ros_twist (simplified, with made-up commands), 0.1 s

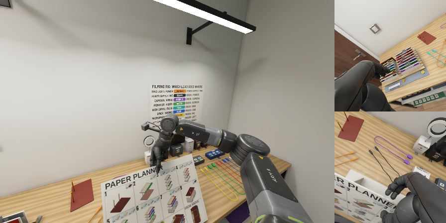R 448 -272 254, -41 34 -85, 86 -15 -48, 32, tips 15 24 124, 24 70 126, 6 70 125, -10 40 66, -21 40 60. L 272 341 477, 0 0 -100, -100 0 0, 96, tips 15 12 123, 21 -106 124, 4 -106 125, -13 -107 122, -28 -104 102. Base. Head -37 13. Camera 81 -56 628, 78 -58 -25, -60 -80 2

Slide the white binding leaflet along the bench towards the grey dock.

right_twist: {linear: {x: -0.006, y: 0.002, z: -0.006}, angular: {x: 0.00, y: 0.00, z: 0.00}}
right_gripper: {position: 0.032}
right_thumb: {thumb_x: 0.000, thumb_y: 0.000, thumb_z: 0.000}
right_index: {index_x: 0.000, index_y: 0.000, index_z: 0.000}
right_middle: {middle_x: 0.000, middle_y: 0.000, middle_z: 0.000}
right_ring: {ring_x: 0.000, ring_y: 0.000, ring_z: 0.000}
right_little: {little_x: 0.000, little_y: 0.000, little_z: 0.000}
left_twist: {linear: {x: 0.000, y: 0.000, z: 0.000}, angular: {x: 0.00, y: 0.00, z: 0.00}}
left_gripper: {position: 0.096}
left_thumb: {thumb_x: 0.000, thumb_y: 0.000, thumb_z: 0.000}
left_index: {index_x: 0.000, index_y: 0.000, index_z: 0.000}
left_middle: {middle_x: 0.000, middle_y: 0.000, middle_z: 0.000}
left_ring: {ring_x: 0.000, ring_y: 0.000, ring_z: 0.000}
left_little: {little_x: 0.000, little_y: 0.000, little_z: 0.000}
cmd_vel: {linear: {x: 0.000, y: 0.000}, angular: {z: 0.00}}
head: {pan: 0.00, tilt: 0.00}
